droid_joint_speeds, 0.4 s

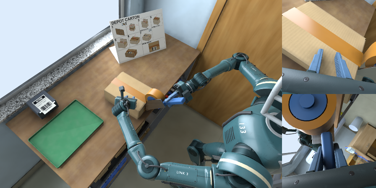R joints 67 49 -81 121 -109 21 131, 431 11 212, 31 88 -36, -69 -5 -72, 24. L joints 70 28 -74 60 -68 51 -48, 639 71 122, 26 -73 -63, -90 -42 12, 30. Torso joints 378. Base. Camera 289 557 1038, 29 -49 -82, -79 -60 9

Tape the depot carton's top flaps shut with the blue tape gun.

[0.31, -0.15, 0.01, -0.35, 1.00, 0.28, -0.36, 1.00, 0.00, 0.00, 0.00, 0.00, 0.00, 0.00, 0.00, 0.73, 0.000, 0.000, 0.000, 0.000]
